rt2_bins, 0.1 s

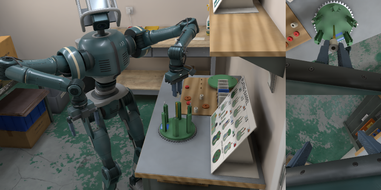R 315 -309 170, 0 0 -100, 0 100 0, 110. L 462 126 228, 0 0 -100, 1 -100 0, 21. Base. Camera 1310 -680 905, -71 50 -50, 62 78 -8

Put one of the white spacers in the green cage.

0 128 128 128 128 128 128 0 127 127 120 128 127 128 255 128 128 128
